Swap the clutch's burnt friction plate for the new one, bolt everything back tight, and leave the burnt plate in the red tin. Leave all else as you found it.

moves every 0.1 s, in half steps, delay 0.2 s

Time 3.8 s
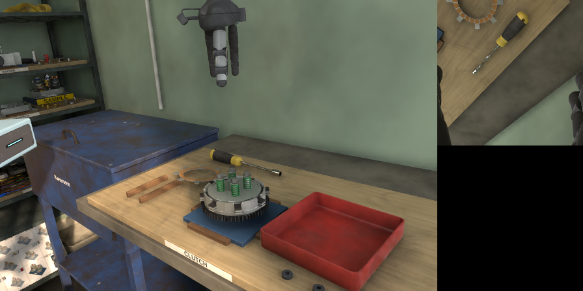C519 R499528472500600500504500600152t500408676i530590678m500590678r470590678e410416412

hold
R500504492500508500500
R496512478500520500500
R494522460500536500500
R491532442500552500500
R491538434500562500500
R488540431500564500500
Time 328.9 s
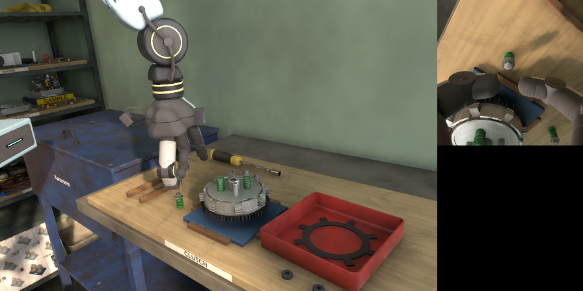C519 R473575413500600500514500599018t500478657i530621660m500518659r470620661e406414391

Rm500502501r500509492
Rr500505496
Rm500501500r500505496
Rr500504496
Rr500503497
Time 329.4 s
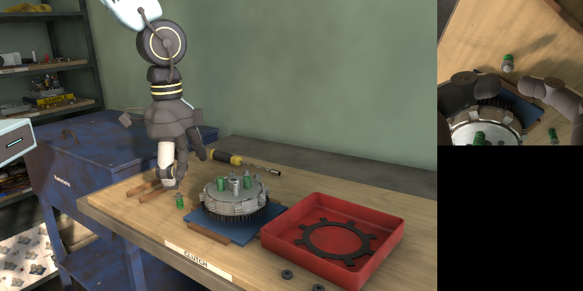C519 R473575413500600500514500599017t500479658i530623659m500519660r470622660e406414391

R499506498501504502500
R498518494501508502500
R498526494500508500500
R499526498
R500522500500502500500
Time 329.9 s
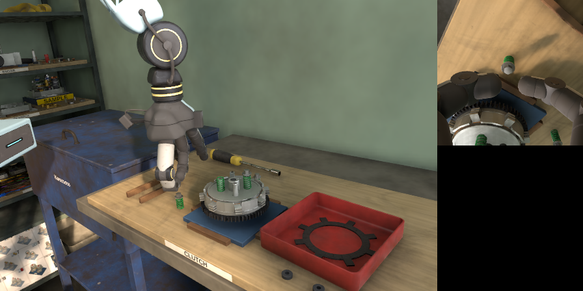C519 R473577412499600500517500599017t500479658i530623659m500519660r470625657e408416391

R500518500
R498512501
R498504501
hold
Rt500502500m500498500
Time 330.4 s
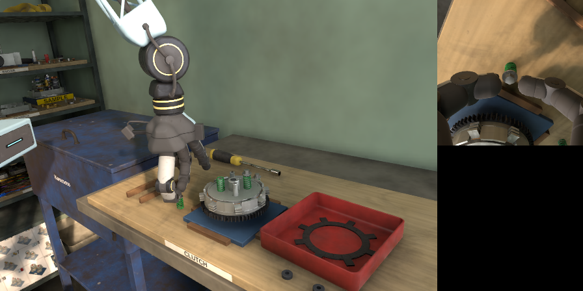C519 R472582412499600500519500598017t500479658i530623659m500519660r470625657e411418391

Rt500505500m500495500
hold
Rt500504500m500495500
Rt500503500m500495500
Rt500503500m500495500
Rt500504500m500495500
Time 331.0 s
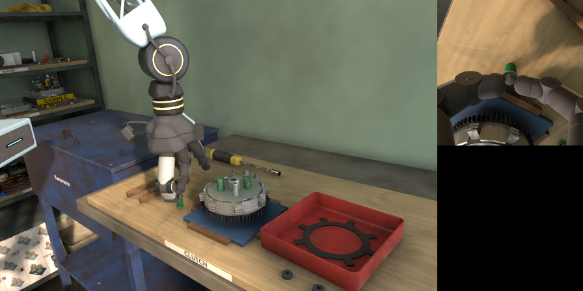C519 R473582412499600500518500598007t500483658i530623659m500513660r470625657e411417391

Rt500501500m500499500
Rt500501499i500501499m500497498r500498502
R500502500t500502498i500497502m500495497r500493506
Ri500494505
Rt500503498i500493506m500495497r500492506
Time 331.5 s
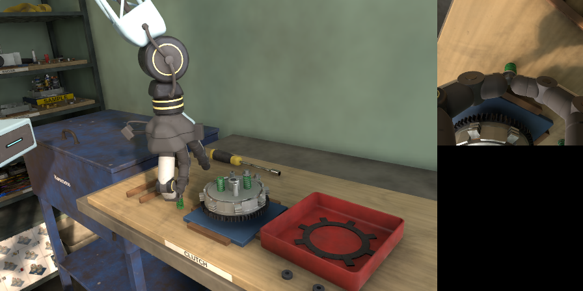C519 R473582412500600500518500598003t500485658i530622659m500511660r470624657e411417391

Ri500496503r500492506
Ri500497502r500492506
Rm500495498r500492505
Ri500497502r500492505
R500500500i500496503r500492505
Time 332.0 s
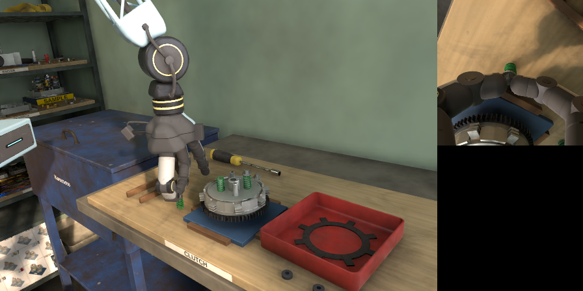C519 R473582412499600500518500598003t500484658i530612667m500511660r470612667e411417391

R500492500i500496503r500492504
R500484500
R500474500i500501499
R502466499
R513454494500496500500
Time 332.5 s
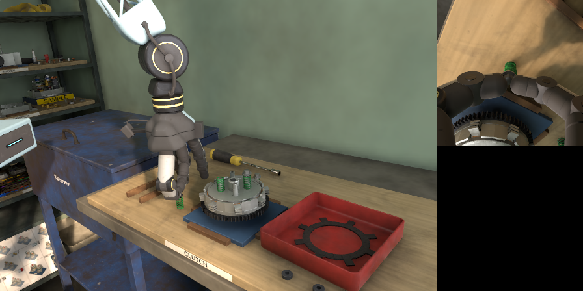C519 R472580412500600500518500598003t500484658i530608670m500510660r470600673e409416391

R525444486500492500500
R548438473500484500500
R566436464500478500500
R579444458500476500500
R577458458500476500500
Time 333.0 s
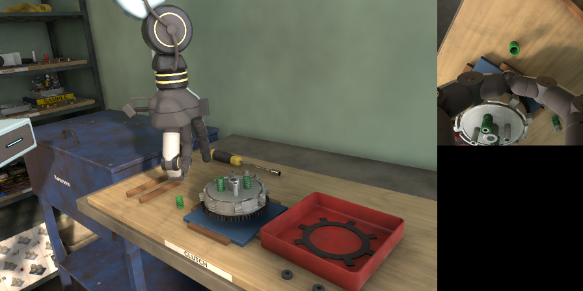C519 R480566409500600500510500599003t500484658i530606672m500510660r470600673e403413387

R561488467500480500500
R541514477500486500500
R520518490
R506508498
hold
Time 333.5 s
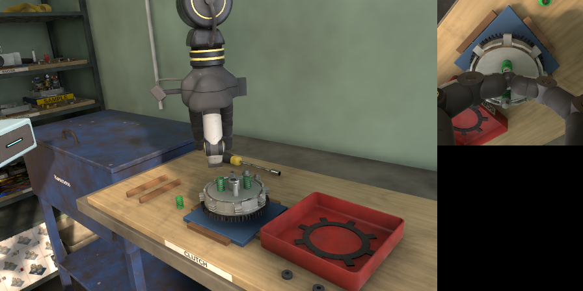C519 R495561400499600500493500600003t500484658i530606672m500510660r470600673e409418381

hold
hold
hold
R500500500
R500506500
R500512500
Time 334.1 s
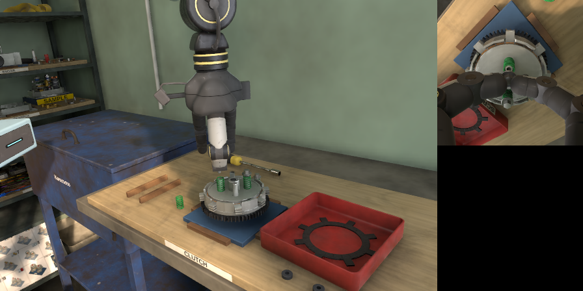C519 R495562401500600500493500600003t500484658i530606672m500510660r470600673e409418381

R498512501500498500500
R498510501
R500508500
R500508500
R500506500
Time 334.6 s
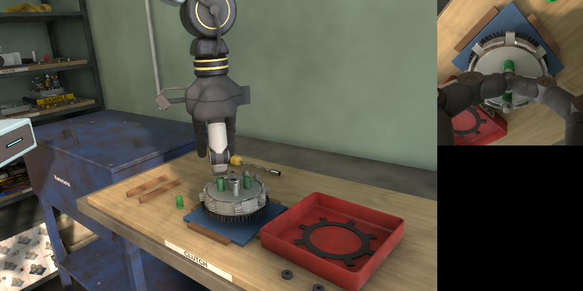C519 R495564401500600500492500600003t500484658i530606672m500510660r470600673e410419381

R500506500
R500504500
hold
hold
Ri500504498m500496498
